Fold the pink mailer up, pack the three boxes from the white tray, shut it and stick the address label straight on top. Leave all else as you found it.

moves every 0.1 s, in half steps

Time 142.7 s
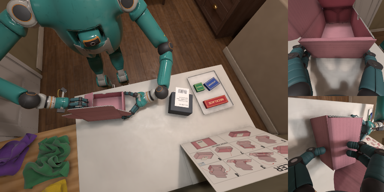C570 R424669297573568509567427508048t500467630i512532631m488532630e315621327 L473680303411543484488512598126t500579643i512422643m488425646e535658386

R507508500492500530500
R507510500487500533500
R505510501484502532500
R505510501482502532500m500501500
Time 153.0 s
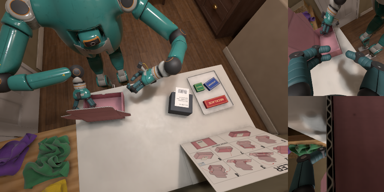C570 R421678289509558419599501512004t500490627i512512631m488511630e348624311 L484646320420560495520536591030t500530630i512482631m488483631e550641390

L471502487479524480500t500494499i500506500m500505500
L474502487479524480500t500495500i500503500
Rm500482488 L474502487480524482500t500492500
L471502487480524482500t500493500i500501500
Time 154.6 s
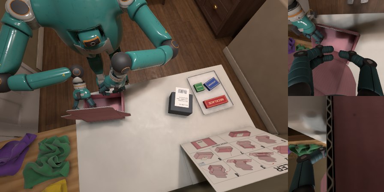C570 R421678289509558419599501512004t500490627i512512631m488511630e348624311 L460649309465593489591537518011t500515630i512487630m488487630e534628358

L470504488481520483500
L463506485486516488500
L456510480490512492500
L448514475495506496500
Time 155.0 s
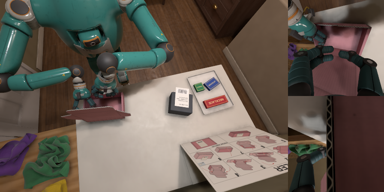C570 R421678289509558419599501512004t500490627i512512631m488511630e348624311 L452651305471594483595530504011t500515630i512487630m488487630e527627353

L443516473
L440516473
L440516473
L442516472
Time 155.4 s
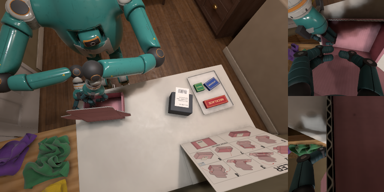C570 R421678289509558419599501512004t500490627i512512631m488511630e348624311 L439654299471594483595530504011t500515630i512487630m488487630e516627346

L443516473
L443516473
L442516472
L442516472
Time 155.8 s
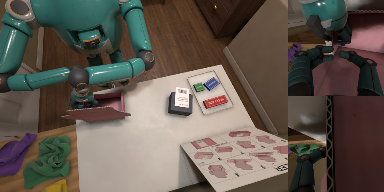C570 R421678289509558419599501512004t500490627i512512631m488511630e348624311 L426658293471594483595530504011t500515630i512487630m488487630e504627341

L443514473
L449514477
L459510482
L474508487
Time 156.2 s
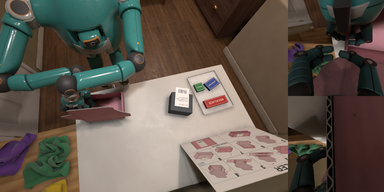C570 R421678289509558419599501512004t500490627i512512631m488511630e348624311 L416661289472594483595530504011t500515630i512487630m488487630e493626338

L486504492
hold
hold
hold
hold
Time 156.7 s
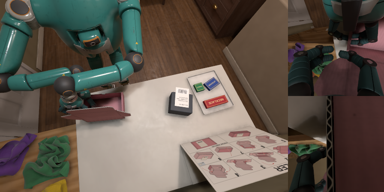C570 R421678289509558419599501512004t500490627i512512631m488511630e348624311 L414661288471594483595530504011t500515630i512487630m488487630e491625338

L500508500
L502516499
L503526501
L504532500
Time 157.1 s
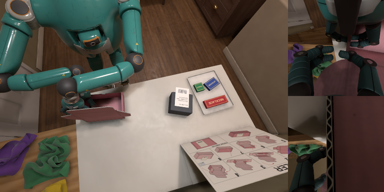C570 R421678289509558419599501512004t500490627i512512631m488511630e348624311 L415665288471594483595530504011t500515630i512487630m488487630e492627339

L504532500
L504526500
L504520500
R500502500497500499500 L505522501
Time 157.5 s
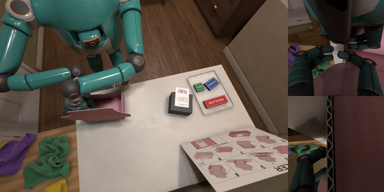C570 R421678289509559419599501512004t500490627i512512631m488511630e348624311 L416669288471594482595530504007t500511627i512487630m488487630e492630340

L504524502
L504526502t500505504
L501526502t500507506
Lt500509508
Ri500484491m500482487 L499524503t500510510
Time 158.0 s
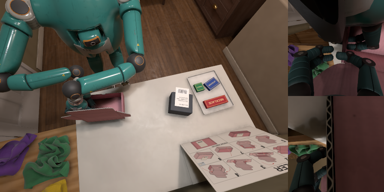C570 R421678289509559420599501512004t500490627i512511631m488511630e348624311 L417669288472594482596529504004t500508624i512487630m488487630e493630340

Lt500512511
Lt500513511
Lt500514512
L501526502503500501500t500516512
Lt500517512
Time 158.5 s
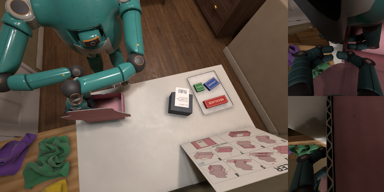C570 R421678289509559420599501512004t500490627i512511631m488511630e348624311 L416669288472594482596529503006t500510626i512487630m488487630e493630340

Lt500517512
Lt500518512
Rt500512493i500488493m500486490 L504532502t500519512
Rt500504498i500496498m500495497 L505534501t500519511
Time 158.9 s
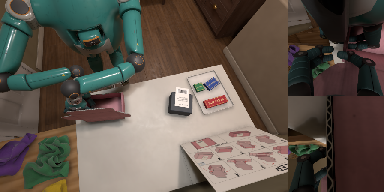C570 R421678289509559419599501512004t500490627i512511631m488511630e348624311 L416669288472594482596529503007t500511628i512487630m488487630e493630340

Rt500499500i500501500m500501500 Lt500520511
Rt500498500i500502500m500502500 Lt500520511
R502500499t500498500 Lt500520510
R502500499
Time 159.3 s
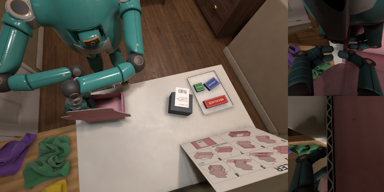C570 R421678289509558419599501512008t500488627i512514632m488514631e348624311 L416669288472594482596529503009t500513630i512487630m488487630e493630340

hold
Rt500499500 Lt500520510
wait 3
Lt500520509
hold
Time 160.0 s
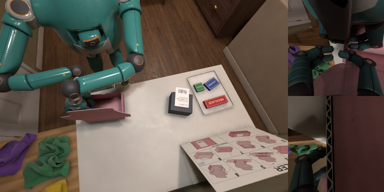C570 R421678289509558419599501512009t500487627i512514632m488514631e348624311 L416669288472594482596529503010t500514630i512487630m488487630e492630340

hold
hold
hold
R501502495
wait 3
L508524502t500530507i500490501m500490501
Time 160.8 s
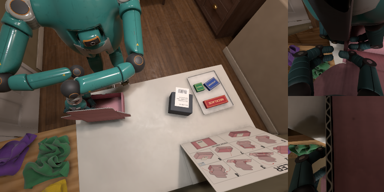C570 R421678289509557419599501512009t500487627i512514632m488514631e348624311 L416669288472594482596529503011t500514630i512487630m488487630e492630340

L509512504t500533506m500490500
L510494506503496501500t500532505i500492500m500492500
Rt500496500i500504499m500503499 L513478506503494501500t500527504
Rt500495501i500502498m500502499 L517460513502486499500t500520503
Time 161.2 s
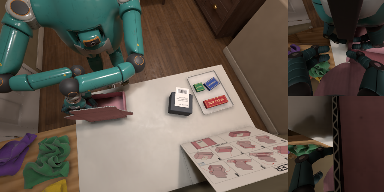C570 R422678289509557419599501512014t500486627i512517632m488517631e349624311 L417666289473595483596529505045t500540634i512477631m488477631e493629339

Rt500495502 L513450518499478498500t500500499
Ri500501499m500501500 L516448519501470497500t500482496
Rt500498501 L518452519502466496500t500479496
Ri500499500 L521454520501464495500t500485496e506472494
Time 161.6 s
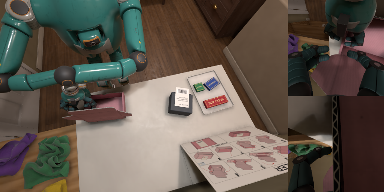C570 R421678289509557419599501512021t500481629i512519630m488519631e348624311 L421655293479595478593527525038t500532632i512477631m488477631e495624338

L521454520499462494500e506466494
L521454520500462496500t500497499e509454492
L519454521502462496500e513438490
L519456517502462496500e511428491
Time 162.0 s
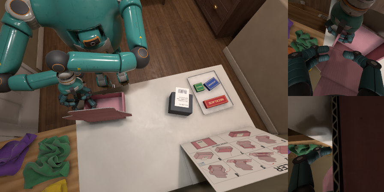C570 R421678289509557419599501512021t500481629i512519631m488519631e348624311 L426644297490596473583523551030t500524630i512477631m488477631e498614337

L518456510503464498500e509426495
L516460504505464501500e509428499
L515462498505464504500e508430502
L513462495505464504500e504440502
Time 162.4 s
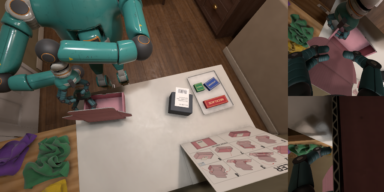C570 R421678289509557419599501512021t500481629i512518631m488519631e348624311 L429634298497596473565522572030t500524630i512477631m488477631e500598336

L514462492506462506500e499456503
L514462492506462506500e499454505
L515462494506464506500e500454507
L513464495506464506500
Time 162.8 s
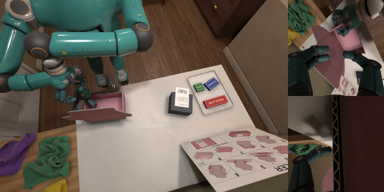C570 R421678289509557419599501512021t500481629i512518631m488519631e348624311 L433626297500597477541521589030t500524630i512477631m488477631e500587337

L515464494506464506500e496466505
L512464493505466504500e498458508
L512466493505470504500e495464507
L509474495504476502500
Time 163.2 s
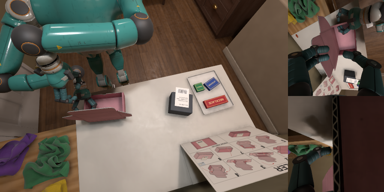C570 R421678289509558419599501512021t500481629i512518631m488519631e348624311 L435618296502598481516519597030t500524630i512477631m488477631e499580339

L505484497501484502500
L502496499
L502498499
L500500500500500500500
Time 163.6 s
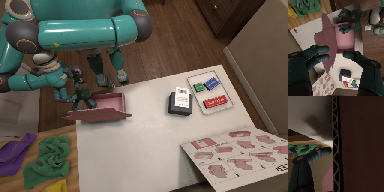C570 R421678289509558419599501512021t500481629i512518631m488519631e348624311 L436616295503598481509518598030t500524630i512477631m488477631e498578339

L500502500
hold
hold
R498500501
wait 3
Rt500504501i500495500m500495500 L505502485501496502500
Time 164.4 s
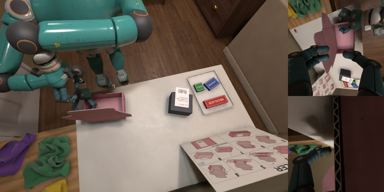C570 R421678289509557419599501512021t500481629i512518631m488519631e348624311 L436616295503598481509518598030t500524630i512477631m488477631e498578339

L511504468502490503500t500497500i500503500m500503500
Rt500504500i500500499m500495500 L516508449504484502500t500497499i500503499m500503499
Rt500503500i500502500m500495500 L520512435504480502500t500498500i500503500m500503500
Rt500503500i500502500m500495500 L518522443502482503500t500497500i500505500m500505500
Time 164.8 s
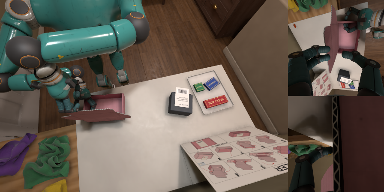C570 R421678289509557419599501512013t500485630i512517630m488514631e348624311 L440617285503599484498516599025t500522629i512479630m488479630e495580338

Rt500503500m500501500 L513532462501488502500t500497500
Rt500500499i500498499m500499499 L508538482501494502500t500497500i500505500m500505500
Rt500507495i500492497m500493496 L501536495t500497500i500505500m500505500
Rt500514489i500486493m500486492 L502528499t500497500i500505500m500505500
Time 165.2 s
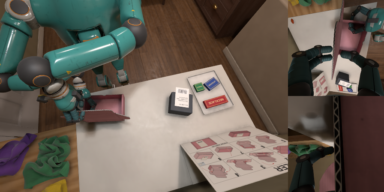C570 R421678289509558419599501512008t500488629i512515630m488512630e348624311 L441625280502599486492514599016t500518629i512485630m488485630e494584337

Rt500517487i500485491m500484490 L500518500t500496500i500505500m500505500
Rt500515490i500489494m500485492 Lt500496500i500505500m500505500
L501502502497500499500t500496500i500505500m500505500
Rt500513491i500490495m500486493 L499502503495500499500t500496500i500505500m500505500
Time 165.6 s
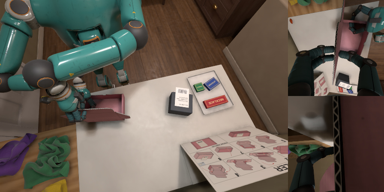C570 R421678289509557419599501512005t500490628i512512629m488511630e348624311 L441627280502599485492516598006t500514630i512491630m488491631e495585337

Rt500512492i500491496m500487493 L499502503490500499500t500496500i500505500m500505500
Rt500510493i500492496m500488494 L499504505481500499500t500495500
Rt500509494i500493497m500489495 L501506509473500497500t500497498i500502499m500502499e538496510
Rt500508495i500494497m500490495 L500510507467500496500t500490492i500508494m500509494e538496510
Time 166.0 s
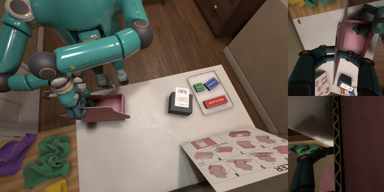C570 R421678289509558419599501512005t500489628i512512629m488511630e348624311 L441627281504596471492529595000t500511630i512494631m488493631e500585338

Ri500495497 L500514500464500498500t500484487i500514490m500515489
Rt500507496i500495498m500491496 L502520483464500498500t500482486i500516489m500517488
Ri500496498 L505528465463500496500t500482487m500517489
Rm500492496 L507542452465500495500t500483488
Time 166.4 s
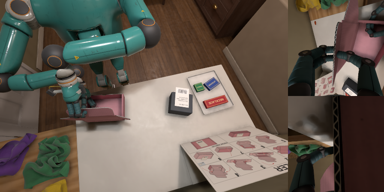C570 R421678289509558419599501512005t500489629i512512629m488510631e348624311 L441629277505584446494554584000t500509628i512494629m488494629e506587339

Rt500506496 L507552445467500496500t500483488
L509560444470498497500
L508568447473498497500
L508574451477500497500e495546496
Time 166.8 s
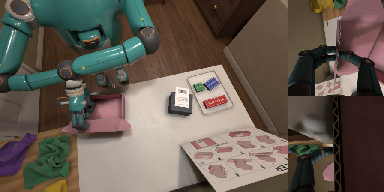C570 R421678289509558419599501512005t500489629i512512629m488510630e348624311 L442639265507569428495573569000t500509628i512494629m488494629e506595338

L508578458483500498500
L507578468486500499500
L505574476489500497500
L503558485492500498500
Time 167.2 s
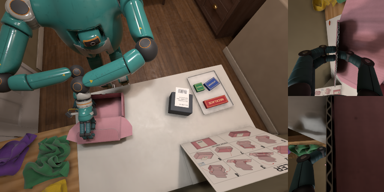C570 R421678289509558419599501513005t500489629i512512629m488510630e348624311 L444653257508559420496580559000t500509628i512494630m488494630e505605338

L500538493
hold
L499500505t500487491i500513492m500513492
L497476515500500500500t500495497i500505498m500505498e507480500
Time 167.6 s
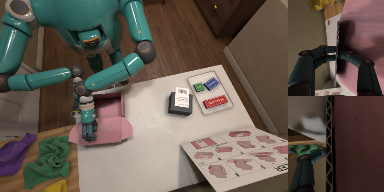C570 R421678289509558419599501513005t500489629i512512629m488510630e348624311 L444657256508558419496582558000t500509629i512494630m488494630e504608338

L495454526497500499500t500501500i500499500m500499500e513466502
L495438542497502499500t500502500i500498500m500498500e516462504
L494430552497500499500t500500499i500500499m500500499e520460507
L494434557500500500500t500501499i500500499m500500499e515458505
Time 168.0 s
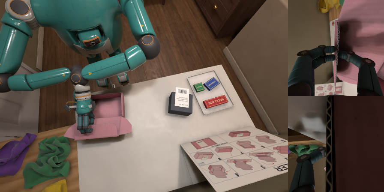C570 R421678289509558419599501512005t500489629i512512629m488510630e348624311 L443644264507555417496583555002t500511629i512492631m488492630e508600339

L495446554509500499500t500504500i500497500m500497500
L495448547520500502500t500514500i500485500m500485500
L495450542529498502500t500518501i500477500m500477500
L496452544529500502500i500484500m500483500
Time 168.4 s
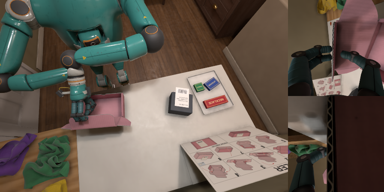C570 R421678289509558419599501512005t500489629i512512629m488510630e348624311 L442632275507566425495575566026t500523629i512479630m488480630e509591340

L495454542524500502500i500492500m500492500
L497466534517500502500t500502500i500499500
L499480522510500501500
L499490510
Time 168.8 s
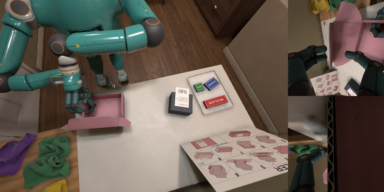C570 R421678289509558419599501512005t500489629i512512629m488510630e348624311 L441625283506575435495566575041t500529629i512472630m488472630e510586341

hold
hold
hold
Rt500503498i500498499m500496498 L515502505504500500500e510494506
Rt500501500i500499500m500499500 L531504514510500501500e526492513
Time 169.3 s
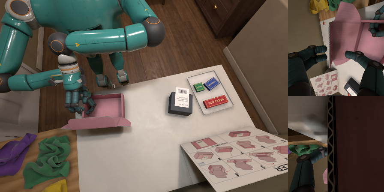C570 R421678289509558419599501512005t500489629i512512629m488510630e348624311 L442625284506576436495564576040t500529629i512472630m488472630e511585341

R501500502t500499500i500502500m500501500 L552506525517500502500
R501498502t500497500i500503500m500503500 L571508535522500501500
R500486507t500496500i500504500m500504500 L583508539524500502500
R498472513t500492500i500508500m500509500 L587508542527502503500
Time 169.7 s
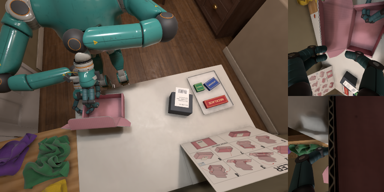C570 R421677290509558419599501512011t500485629i512514629m488513631e348624311 L456626291505585448494552585040t500529629i512472630m488472630e523585347

R497458518t500487501i500512501m500513500e501474495 L588508543529502502500
R495450519503500501500i500509501 L587508542529500502500
R488448514513502502500 L580508537524500502500
R477456509521502504500t500498500 L567510530522500501500
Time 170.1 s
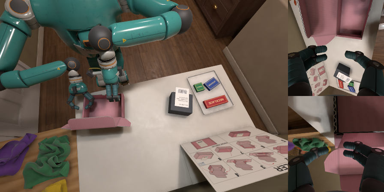C570 R419667293509561421599501512034t500473630i512525630m488525631e347617310 L475628301503594466494534594040t500529629i512472630m488472630e537586358

R470460501527502503500i500501500 L544506520514500501500
R466466497534502503500 L523502512507500500500
R462466494537502504500 L510502506
R460468495537504504500 L503500501502500499500
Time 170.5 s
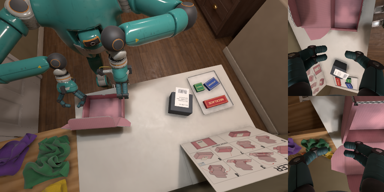C570 R412659294506578438599501511036t500473630i512526630m488526631e336606312 L482629304502596473494527596040t500529629i512472630m488472630e541587362

R457470498535502505500
R451472503533500501500
R437474516527496498500
R426476527521492497500 L500500500
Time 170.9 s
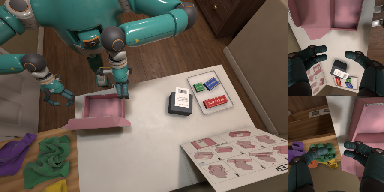C570 R401653295505591458599499511036t500473630i512526630m488526631e323597320 L482629304503596473494527596040t500529629i512472630m488472630e540587362

R416478535519490493500
R411478538517488493500
R411480538517488493500
R412480540517488493500
